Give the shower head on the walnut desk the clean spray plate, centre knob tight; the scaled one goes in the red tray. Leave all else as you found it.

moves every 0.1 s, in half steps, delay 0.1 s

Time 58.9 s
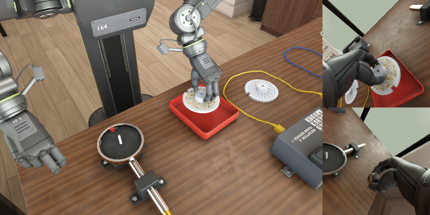C546 R445601316500600500569500427024t513520604i521557605m506557605r491536547l482535543e366552374 L527615376500600500438500578027t513482604i520442605m505442605r492464547l482465543e561537441

hold
hold
hold
L501516499
L503532494
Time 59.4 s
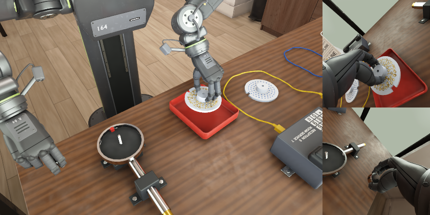C546 R445601316500600500569500427024t513520604i521557605m506557605r491536547l482535543e366552374 L528615376499600500437500578027t513482604i520442605m505442605r492464547l482465543e562537442

L503552494
L501560496
L500556500t502485496
L499544501e497524480
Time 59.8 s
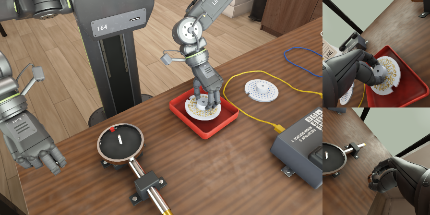C546 R445601316500600500569500427024t513520604i521557605m506557605r491536547l482535543e366552374 L529624375500600501437499578027t513482604i520442605m505442605r492464547l482465543e562541439

L500526503
hold
hold
L500500503
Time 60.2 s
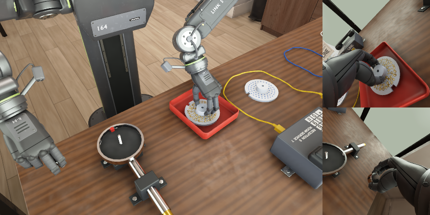C546 R445601316500600500569500427024t513520604i521557605m506557605r491536547l482535543e366552374 L529628375500600500437500578027t513482604i520442605m505442605r492464547l482465543e562544437

hold
Rt502515496i499494499m499491497
hold
Lt501489498i499506499m500505498
L500498503t500496500i500502500m500502500
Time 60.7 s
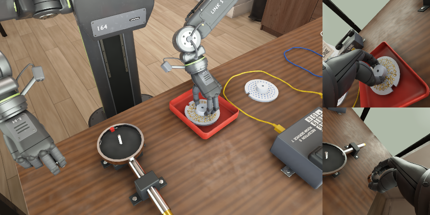C546 R445601316500600500569500427024t514521604i521557605m505557605r491536547l482535543e366552374 L529628375500600500437500578027t513482604i520442605m505442605r492464547l482465543e562544437

L500496503t500501500i500499500m500499500
Lt500501500i500499500m500499500
Lt500501500i500498500m500498500
Lt500502500i500498500m500498500
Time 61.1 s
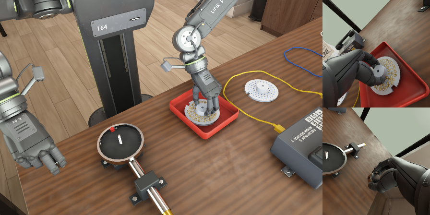C546 R445601316500600500569500427023t514521604i521557605m505557605r491536547l482535543e366552374 L528628375500600500437500578031t513484604i520440606m505441605r492464547l482465543e562544437

L501496501t500505500i500494500m500493500r500501501l500500501
L501482501t500510500i500489500m500488500r500502503l501502502
L503464503t500514500i500485500m500484500r500501505l500501504
L517446511500498500500t500513500i500486500m500486500r500501504l500501503
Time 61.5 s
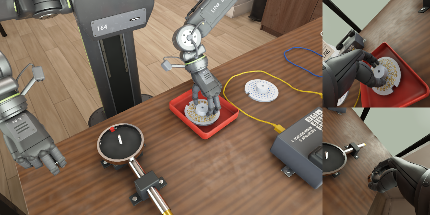C546 R445601316500600500569500427023t514521604i521557605m505557605r491536547l482535543e366552374 L529627375499600500437499578047t513491605i520431606m505431606r492466549l482467544e562544437

L536436521500494500500
L569452538500486500500r500500502l500500501e529472570
L599472553500482500500r500500502l500500501
Rt500515496m500492497 L620490563500478500500
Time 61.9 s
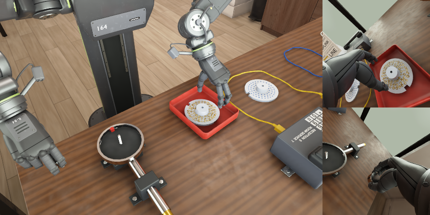C546 R445601316500600500569500427023t514521604i521557605m505557605r491536547l482535543e366552374 L535618378500600500434500575069t513502604i520420606m505420606r492466553l482467547e565539445

L628498569500476500500r500500502l501500503
L630500570501474499500e551540614
L630500570501474499500e543548611
L624502567501476499500e537560608
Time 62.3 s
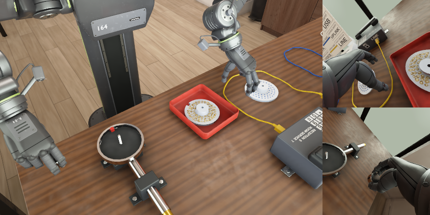C546 R445601316500600500569500427023t513521604i521557605m505557605r491536547l482535543e366552374 L556617388499600500425499566069t513502604i520420606m505420606r492466555l482467550e574542462

L616502562501478499500
L593502551501482499500
L569500538501486499500
L540498525
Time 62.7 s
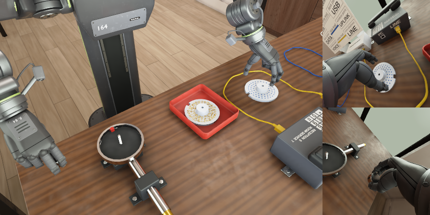C546 R446601316500600500569500427023t513521604i521557605m505557605r491536547l482535543e366552374 L574618397499600500418499557069t513502604i520420606m505420606r492466555l482467550e579550478

L519498512
hold
hold
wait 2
Rt499515496i498493499
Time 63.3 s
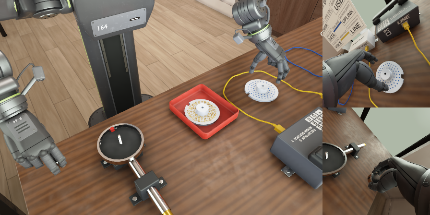C546 R446601316500600500569500427023t513521604i521557605m505557605r491536547l482535543e366552374 L578618398500600501416499554069t513502604i520420606m505420606r492466555l482467550e580552482

hold
L497500500
hold
hold
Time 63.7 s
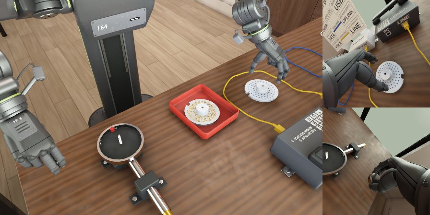C546 R446601316500600500569500427024t512521604i520557606m505557605r491536547l482535543e366552374 L578618398500600501416499554069t513502604i520420606m505420606r492466555l482467550e580552482

hold
hold
L501510501t500495500i500503500m500504500
L504524501e504522496
L506540500t500495500i500503500m500504500
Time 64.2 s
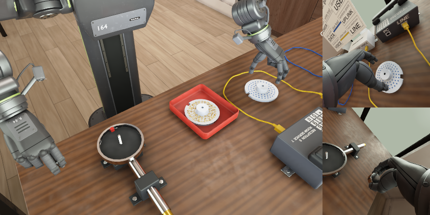C546 R445601316500600500569500427024t512521604i520557606m505557605r491536547l482535543e366552374 L578618398500600501416499554068t513501605i520421606m505421606r492466555l482467550e580552481

L506550500t500495500i500503500m500505500
L503550500t500495500i500503500m500505500
L500544503t500495500i500503500m500505500
L499528501t500496500i500503500m500505500
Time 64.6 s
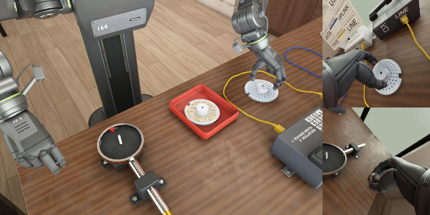C546 R446601316500600500569500427024t512521604i520557606m505557605r491536547l482535543e366552374 L579625398500600501416499554056t513494605i520425606m505427606r492466555l482467550e580556480

Lt500496500i500503500m500505500
L499504501t499496500i500504500m500505500
Lt499496500m500505500
Lt500496500i500504500m500506500
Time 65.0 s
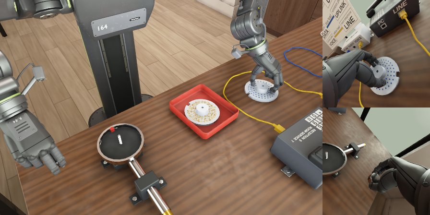C546 R446601316500600500569500427024t512521604i520557606m505557605r491536547l482535543e366552374 L579629398500600501416499554046t513490605i520429606m505433606r492466555l482467550e581557479

Lt500496500i500504500m500506500
Lt500496500i500504500m500506500
Rt502515496i499493498 Lt500496500i500505500m500506500
Lt500496500i500505500m500501500
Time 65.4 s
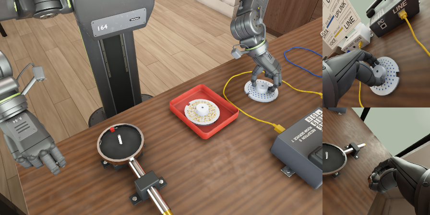C546 R446601316500600500569500427024t512521604i520557606m505557605r491536547l482535543e366552374 L579629398500600501416499554036t513485605i520433606m505440606r492466555l482467550e581557479

Lt500501500i500506500m500500499
Li500506500
Li500506500
Li500506500
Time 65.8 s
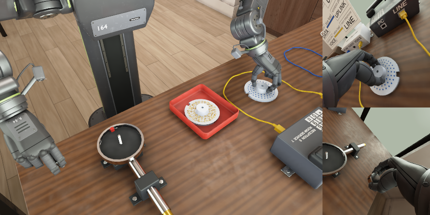C546 R446601316500600500569500427024t513521604i520557605m505557605r491536547l482535543e366552374 L579629398500600501416499554032t513486605i520440606m505440605r492466555l482467550e581557479

Lt500498500i500503500
Lt501492499i500503499m500503499l500500499
Lt501485497i499505498m500505498r500500498l500500498
L500490503t501482496i499508497m500507498
L500470503t501484497r500500497l500500498
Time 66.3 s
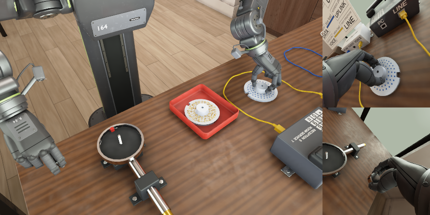C546 R446601316500600500569500427024t513521604i520557605m505557605r491536547l482535543e366552374 L579629398500600501416499554029t513484604i520443606m505442605r492466555l482467549e581557479

L489450495500504500500t501490498i499508498m500505499l501500498
L467436482500512500500r500500498
L436436463500522500500t501488498r500500498l500500498
L404450446500534500500t502486497i499508498r500500498l500500498
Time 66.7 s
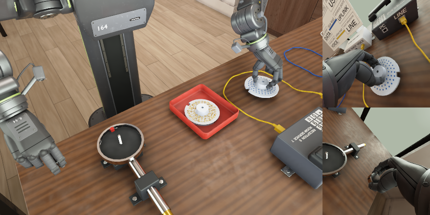C546 R446601316500600500569500427024t513521604i520557605m505557605r491536547l482535543e366552374 L577623397500600501417499556028t512484604i520443605m505442605r492466552l483467547e580556480

L381464433500542500500t502485497i499509498m500506498r500500498
L370472427500546500500t502484497r500500498l500500498e483468411
L364476425499548501500e476466404
L364476425499548501500r499499499l500499499e470468402
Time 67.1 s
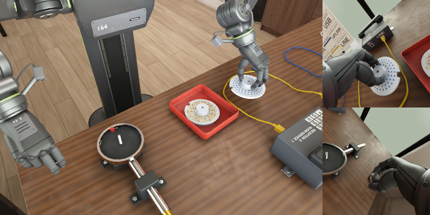C546 R446601316500600500568500427024t513521604i520557605m505557605r491536547l482535543e366552374 L560616388500600501430500572028t513484604i521443606m505443605r492466549l482467545e578551469

L363478426499550501500r499499499l500499499e463472400
L364476425499550501500e457476400
L363478423499550501500e452480400
Rt500514496 L363476423499548501500e445484402
